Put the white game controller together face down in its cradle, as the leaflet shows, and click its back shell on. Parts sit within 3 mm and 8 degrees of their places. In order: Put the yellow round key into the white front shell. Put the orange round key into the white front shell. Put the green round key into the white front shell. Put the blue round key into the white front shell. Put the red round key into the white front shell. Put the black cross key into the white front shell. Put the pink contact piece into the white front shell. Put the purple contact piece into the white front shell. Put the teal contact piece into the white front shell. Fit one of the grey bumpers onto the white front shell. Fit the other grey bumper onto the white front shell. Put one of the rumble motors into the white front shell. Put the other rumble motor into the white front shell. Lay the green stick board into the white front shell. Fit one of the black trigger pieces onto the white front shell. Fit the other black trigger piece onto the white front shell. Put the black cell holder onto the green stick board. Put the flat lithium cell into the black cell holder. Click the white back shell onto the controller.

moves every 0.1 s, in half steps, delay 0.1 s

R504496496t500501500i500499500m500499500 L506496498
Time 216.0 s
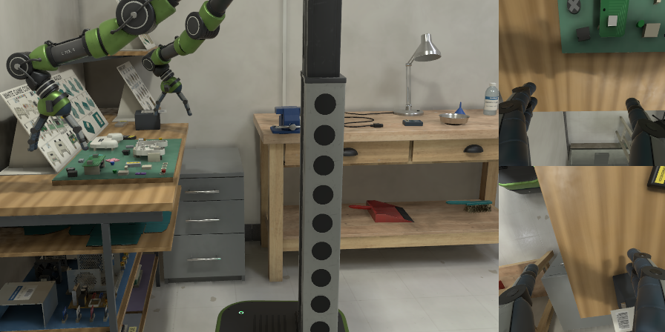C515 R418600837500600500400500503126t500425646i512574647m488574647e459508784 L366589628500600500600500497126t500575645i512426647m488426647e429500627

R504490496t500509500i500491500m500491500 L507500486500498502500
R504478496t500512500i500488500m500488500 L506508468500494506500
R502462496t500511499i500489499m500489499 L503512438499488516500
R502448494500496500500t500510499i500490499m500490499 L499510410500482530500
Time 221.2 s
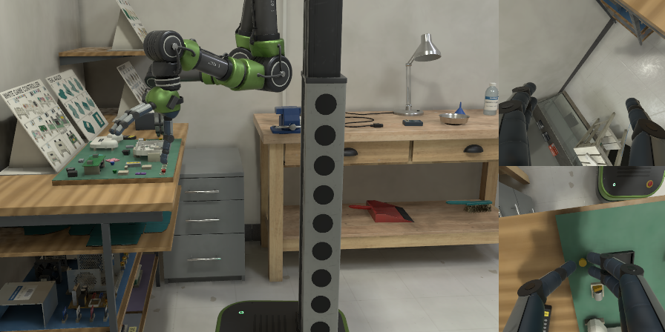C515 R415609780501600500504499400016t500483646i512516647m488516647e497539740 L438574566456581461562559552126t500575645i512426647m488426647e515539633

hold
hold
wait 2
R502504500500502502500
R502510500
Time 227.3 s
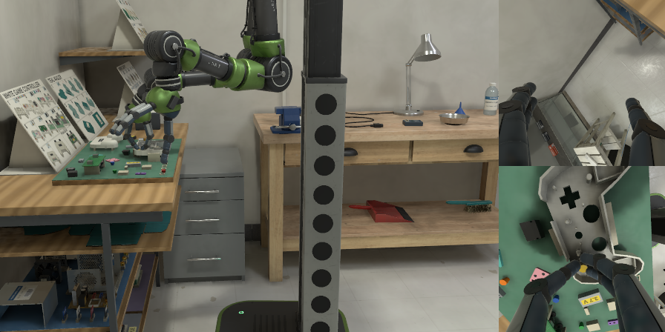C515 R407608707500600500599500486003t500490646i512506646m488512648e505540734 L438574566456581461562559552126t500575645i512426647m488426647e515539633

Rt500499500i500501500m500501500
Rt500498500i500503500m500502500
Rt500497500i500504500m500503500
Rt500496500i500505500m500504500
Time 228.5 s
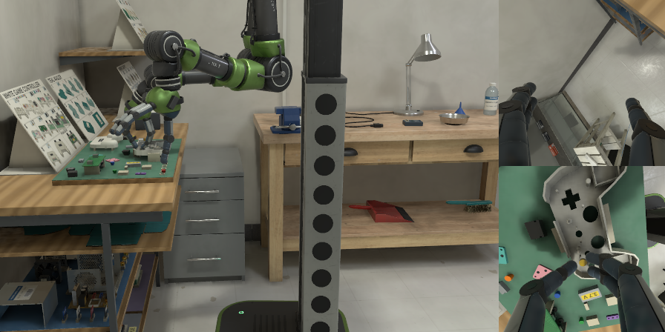C515 R407605707500600500599500486013t500485646i512514647m488515647e506540734 L438574566456581461562559552126t500575645i512426647m488426647e515539633

hold
hold
hold
hold
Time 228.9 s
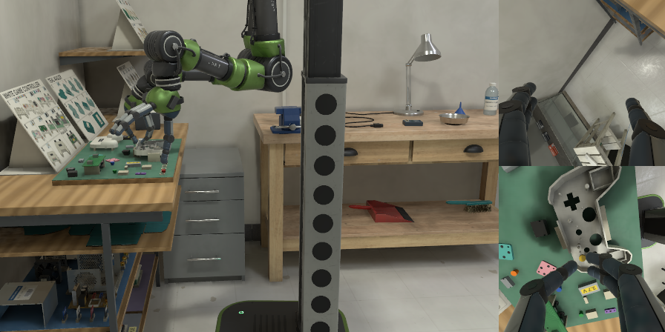C515 R407601707500600500599500486013t500485646i512514647m488515647e506540734 L438574566456581461562559552126t500575645i512426647m488426647e515539633

R502498502 B499506507
B497515518
B494526531
B491536542
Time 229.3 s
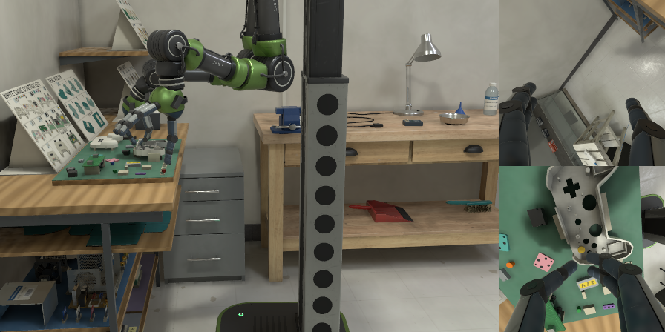C515 R407601700500600499599500490013t500485646i512514647m488515647e505540731 L442574560457581459560559553126t500575645i512426647m488426647e517539630

B488546552
B486553560
B484557567
B483559570
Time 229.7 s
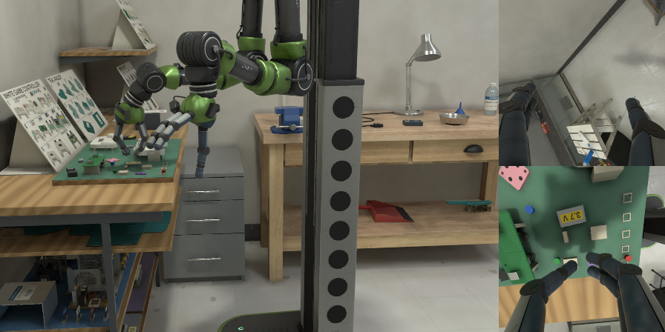C515 R411601659500600500600500506013t500485646i512514647m488515647e502540709 L468574526464581453551559563126t500575645i512426647m488426647e529539611

B483560571
B484558569
B485554565
B487549558
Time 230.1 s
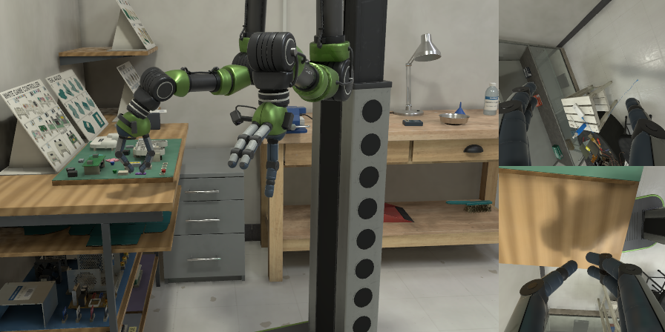C515 R425601610500600500596500526013t500485646i512514647m488515647e504540678 L509574492474581447537559572126t500575645i512426647m488426647e550539587

B489542550
L500496506 B492533539
B495523527
B498512514
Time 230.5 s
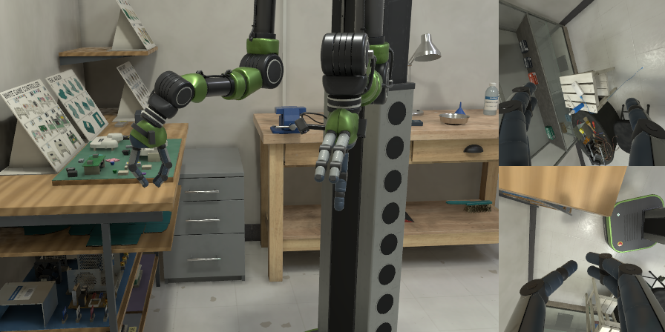C515 R440601579500600501592500539013t500485646i512514647m488515647e510540656 L539575474481581444526559577126t500575645i512426647m488426647e569539573

hold
hold
hold
hold
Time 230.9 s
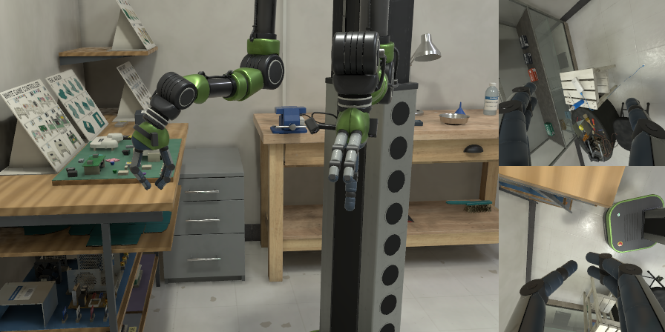C515 R441601577500600500591500540013t500485646i512514647m488515647e511540652 L542574474483581444526559577126t500575645i512426647m488426647e572539571

hold
hold
hold
hold
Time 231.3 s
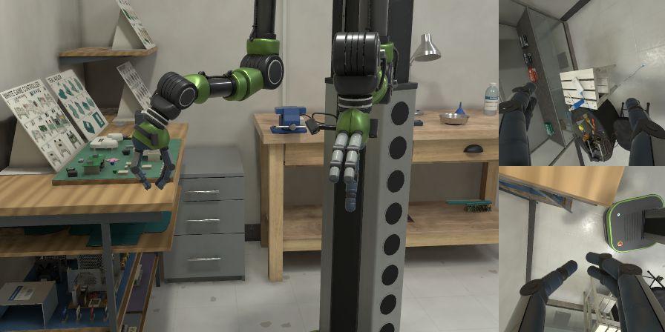C515 R442601577500600500591500541013t500485646i512514647m488515647e510540652 L542574473483581444525559577126t500575645i512426647m488426647e572539571

hold
R495480514500502500500t500498500i500502500m500501500
R487462527500506500500
R469450562500514500500i500501500
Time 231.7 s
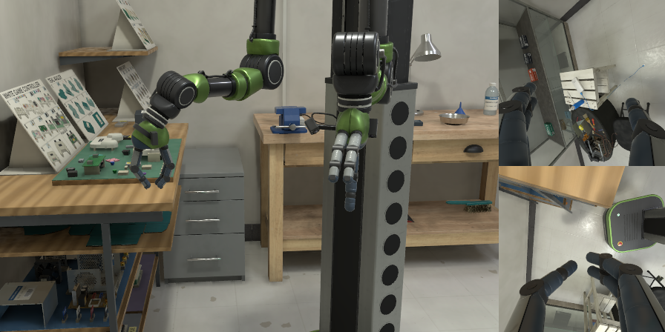C515 R441600578500600500592500540014t500484646i512515647m488515647e511540652 L542574473483581444525559577126t500575645i512426647m488426647e572539571

R449454597500520500500
R433468629500526500500
R424482644500530500500
R420492652500534500500
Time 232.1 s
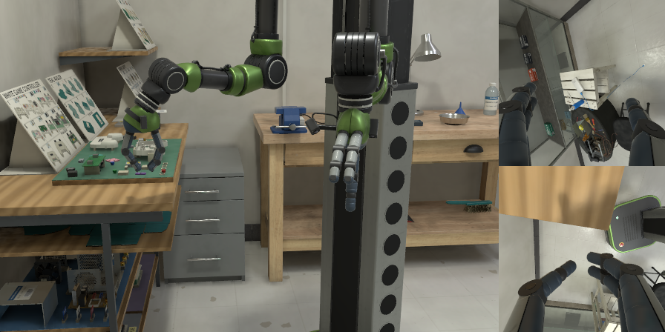C515 R432593593500600500596500529016t500483646i512516647m488516647e513540655 L542574473483581444525559577126t500575645i512426647m488426647e572539571

R420496656502538500500
R418498656502540500500
R420500654502542502500
R418500654502544502500
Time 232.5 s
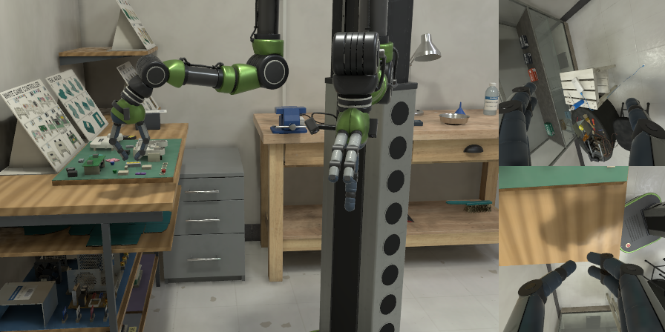C515 R418592618501600499600499508016t500483646i512516647m488516647e514540656 L542574473483581444525559577126t500575645i512426647m488426647e572539571

R418500656502546502500
R418498656502546500500
R418498656502546500500
R418498656504546500500
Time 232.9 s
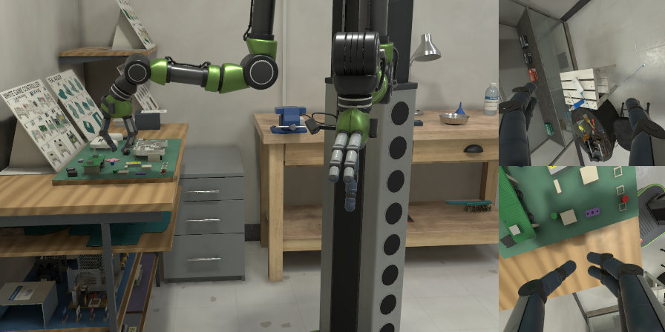C515 R405592644501600499598499482016t500483646i512516647m488516647e508540655 L542574473483581444525559577126t500575645i512426647m488426647e572539571

R418500656504546500500
R416500656504544502500
R416498654502542502500
R418498654502538502500
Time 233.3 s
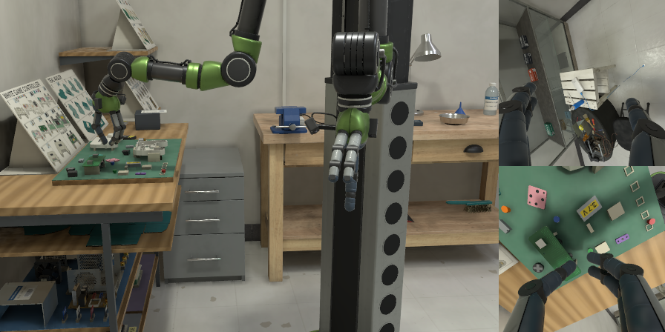C515 R391593669501600499591499458016t500483646i512516647m488516647e494538657 L542574473483581444525559577126t500575645i512426647m488426647e572539571

R418498654502536500500
R420498650502532500500
R427500638502528500500
R440502611502520502500
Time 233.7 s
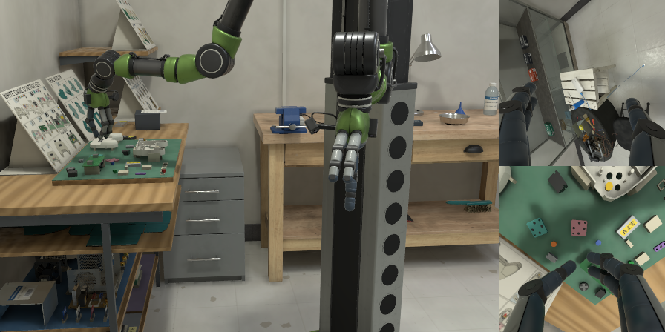C515 R377593694501600499580499441016t500483646i512516647m488516647e477532664 L542574473483581444525559577126t500575645i512426647m488426647e572539571

R458502580502512502500
R476500545502506502500
R491498522
hold
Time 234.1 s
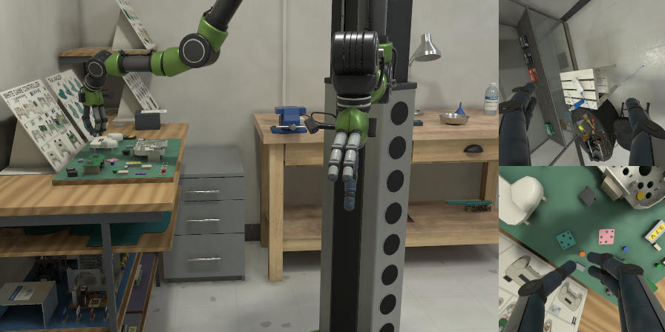C515 R370594707501600499576499435016t500483646i512516647m488516647e465525671 L542574473483581444525559577126t500575645i512426647m488426647e572539571

hold
hold
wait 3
R502498496
hold
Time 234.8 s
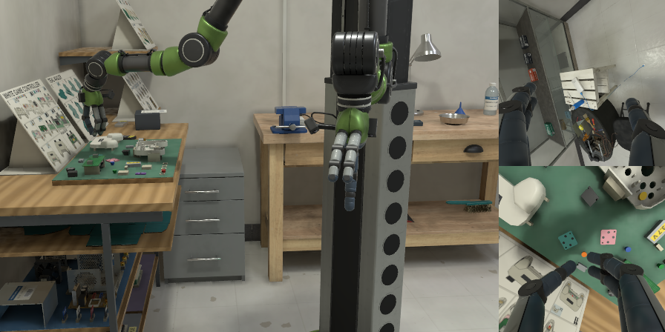C515 R369594708500600500576500435016t500483646i512516647m488516647e465525671 L542574473483581444525559577126t500575645i512426647m488426647e572539571

hold
hold
hold
R502502500 L504504500
R502514500e498516500 L504518500e500518498
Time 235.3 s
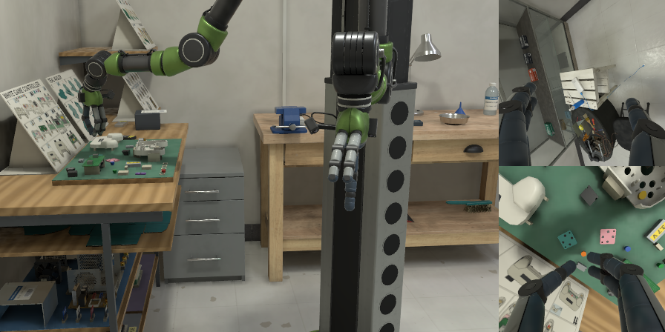C515 R369594707500600500576500435016t500483646i512516647m488516647e465525671 L542574473483581444525559577126t500575645i512426647m488426647e572539571

R502532500e498534500 L504536500e500536498
R504552500e498550500 L502554500e500550500
R502562500e498552500 L502562498e500554500
R502560500e498552500 L502562498e500554500
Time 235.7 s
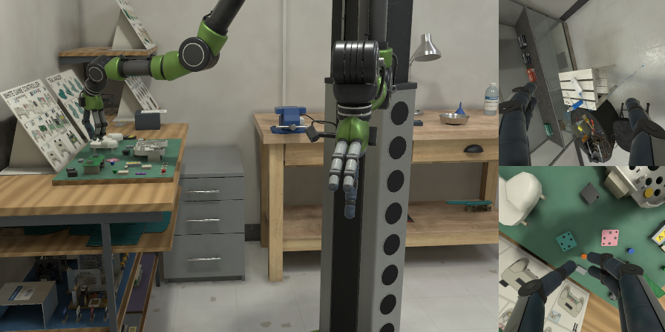C515 R369598707500600500576500435016t500483646i512516647m488516647e464529671 L542579473483581444525559577126t500575645i512426647m488426647e572544571

R502554500e498552500 L502556498e500554500
R502542500e500554500 L502544500e500554498
Re502542498 L502528500e498542496
R504510498
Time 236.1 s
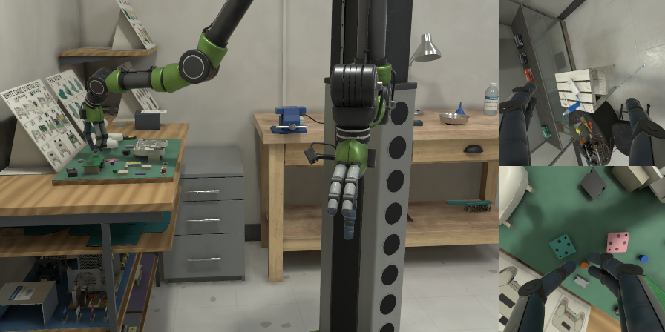C515 R369608707500600500576500435016t500483646i512516647m488516647e464538671 L542589473483581444525559577126t500575645i512426647m488426647e572553571

hold
hold
hold
R502498500
hold
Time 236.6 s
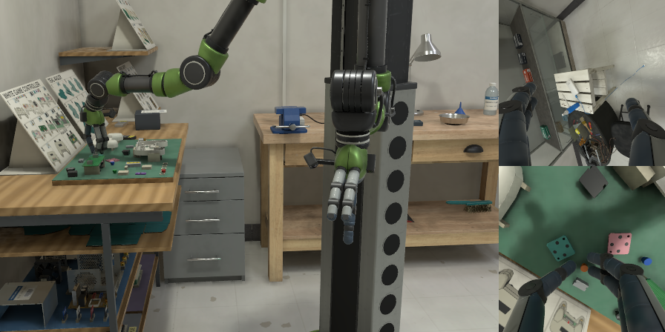C515 R369610707500600500576500435016t500483646i512516647m488516647e465541671 L542590473483581444525559577126t500575645i512426647m488426647e572556571

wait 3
R498500492i500501500m500501500
R495502486500498500500
R493510486
R495516490
R498520494500498500500
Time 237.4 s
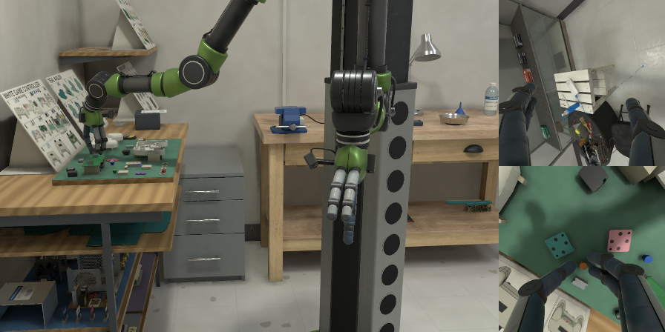C515 R369610706501600500576500435016t500483646i512517647m488517647e464541670 L542590473483581444525559577126t500575645i512426647m488426647e572556571

R500518498
R502512498
hold
hold
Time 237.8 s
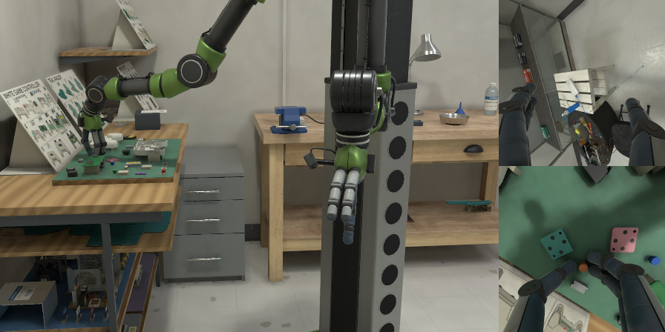C515 R368614705501600500577499436017t500483646i512517647m488517647e463540670 L542590473483581444525559577126t500575645i512426647m488426647e572556571

hold
R502498500
hold
Rt500506500i500494500m500494500
hold
Rt500507499i500494499m500494499
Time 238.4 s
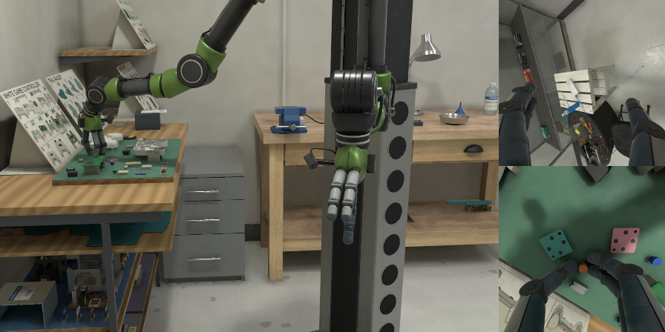C515 R368614705501600500577500436011t500486646i512514647m488514647e463540670 L542590473483581444525559577126t500575645i512426647m488426647e572556571

Ri500494499m500498499
Rt500501499i500495500
Ri500496500
Rt500501499i500498500
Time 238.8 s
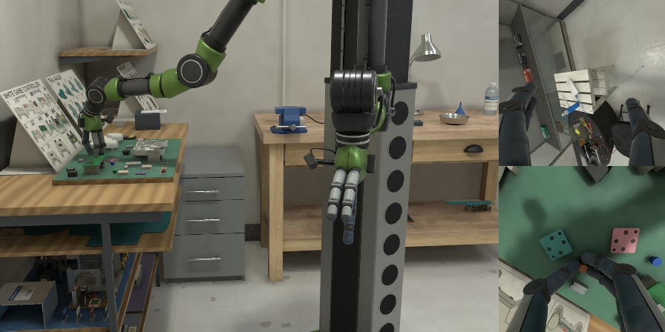C515 R368614705501600500577500436005t500488646i512508647m488513647e463540670 L542590473483581444525559577126t500575645i512426647m488426647e572556571

Rt500505499i500499499m500496499
R504488500500502502500
R504470500500508502500t500504499
R514446503500520500500m500495498
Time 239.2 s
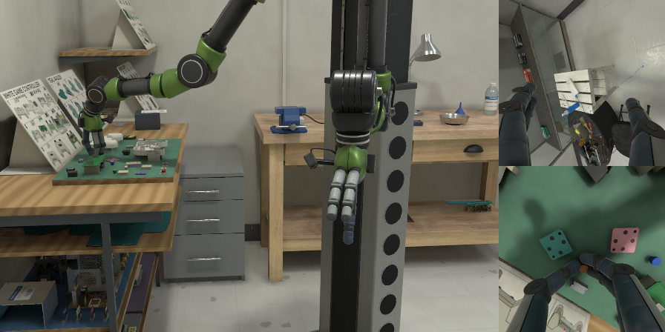C515 R368613705500600500576500435003t500490646i512506646m488514647e463540670 L542590473483581444525559577126t500575645i512426647m488426647e572556571

R532426508500540500500
R555424515500560500500
R581436522500580500500
R599454527500592498500
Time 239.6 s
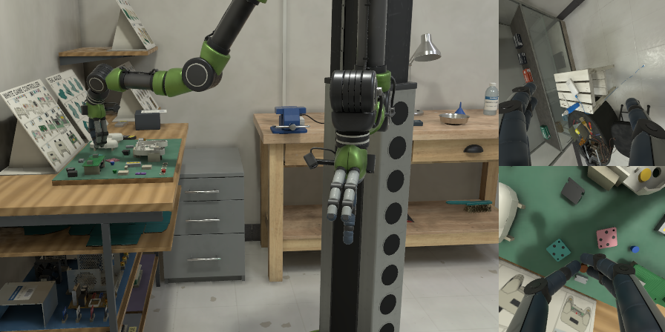C515 R373603707500600500559500419003t500490646i512506646m488513647e466543669 L542590473483581444525559577126t500575645i512426647m488426647e572556571

R607472530500598498500
R611488532500600498500
R612496534500600498500
R614508534500596498500
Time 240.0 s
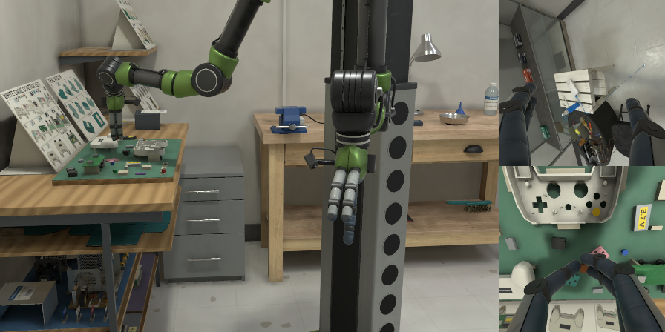C515 R390598712499600499508500400003t500490646i512506646m488513647e474547668 L542590473483581444525559577126t500575645i512426647m488426647e572556571

R614518534500586498500
R597530527500568498500
R565544517500544498500
R534542508500522498500
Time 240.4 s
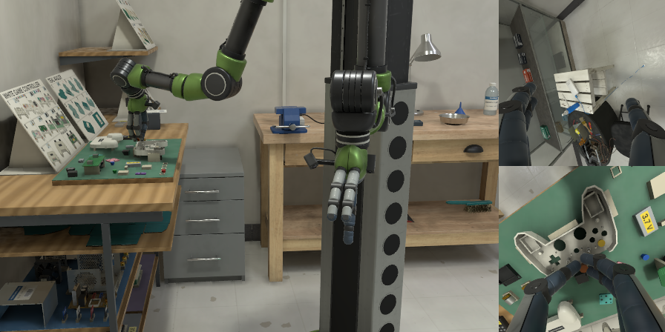C515 R409602717499600500460499408003t500490646i512506646m488513647e482550669 L542590473483581444525559577126t500575645i512426647m488426647e572556571

R514528503
R504512500
hold
hold
